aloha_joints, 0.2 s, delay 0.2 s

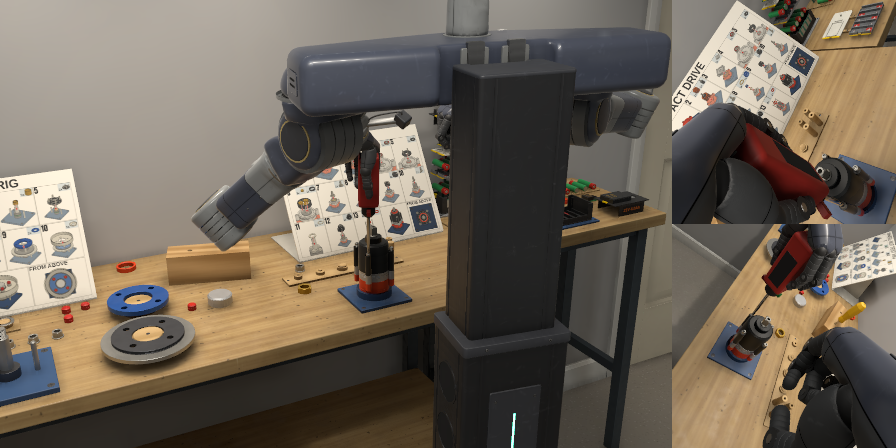R joints 50 82 -70 80 112 -92 -62, 479 -190 305, -1 -1 -100, -9 100 0, 7, tips 18 31 106, 18 63 108, 6 44 74, -10 40 66, -21 39 59. L joints 30 53 -67 125 37 -97 39, 406 36 267, 4 -3 -100, -88 48 -5, 34, tips 21 -20 124, 21 -71 125, 3 -68 125, -12 -62 121, -28 -66 109. Torso joints 668. Base. Camera -989 464 743, 91 -23 -36, -26 -97 -2
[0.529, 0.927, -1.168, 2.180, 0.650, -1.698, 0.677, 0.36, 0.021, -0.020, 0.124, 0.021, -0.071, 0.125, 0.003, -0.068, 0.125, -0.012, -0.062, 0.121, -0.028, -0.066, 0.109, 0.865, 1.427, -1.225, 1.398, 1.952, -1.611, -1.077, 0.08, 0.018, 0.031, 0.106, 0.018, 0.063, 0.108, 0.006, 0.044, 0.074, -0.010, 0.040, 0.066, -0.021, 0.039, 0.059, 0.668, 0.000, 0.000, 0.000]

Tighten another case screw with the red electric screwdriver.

[0.464, 0.965, -1.155, 2.187, 0.601, -1.783, 0.813, 0.20, 0.021, -0.066, 0.104, 0.020, -0.045, 0.117, 0.004, -0.055, 0.120, -0.012, -0.059, 0.120, -0.028, -0.066, 0.109, 0.869, 1.426, -1.225, 1.404, 1.952, -1.609, -1.075, 0.07, 0.018, 0.030, 0.107, 0.018, 0.062, 0.108, 0.006, 0.043, 0.074, -0.010, 0.040, 0.066, -0.021, 0.039, 0.059, 0.669, 0.000, 0.000, 0.000]
